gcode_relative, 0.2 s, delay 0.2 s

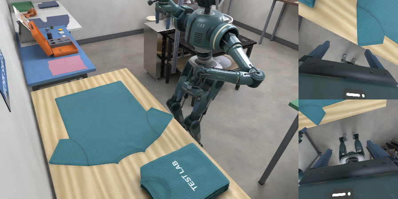R 350 -41 1278, 0 0 -100, 0 -100 0, 110. L 421 365 951, 28 0 -96, 25 -97 8, 110. Base. Camera 1114 1113 1751, -40 -68 -61, -87 49 2

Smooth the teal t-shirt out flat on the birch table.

T2 G91 G1 X13.2 Y-32.5 Z-3.6 A1.8 B-4.1 C-4.2 S110.0
